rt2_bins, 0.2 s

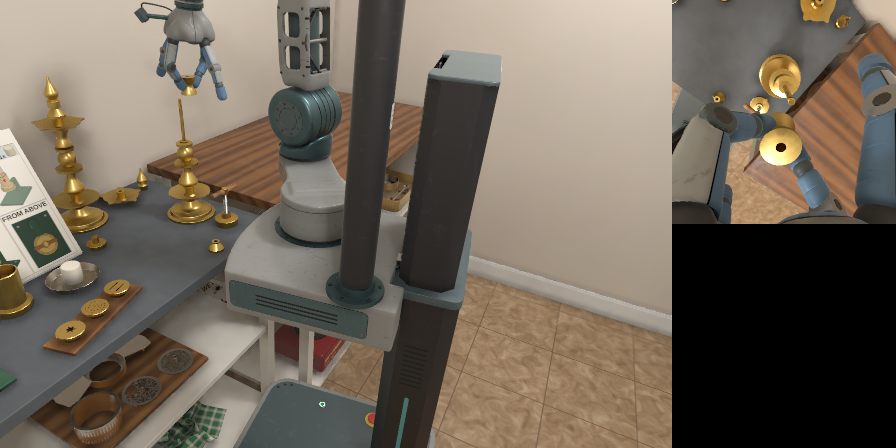R 460 -232 310, 10 -2 -99, -25 -97 -1, 15, tips 0 -23 156, 97 0 156, 0 11 157, -98 0 156. Base. Camera -184 729 579, 24 -84 -49, -95 -30 6

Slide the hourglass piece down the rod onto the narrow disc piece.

0 130 121 128 128 128 128 254 128 128 128 128 128 128 128 128 128 128 128 128 128 128 128
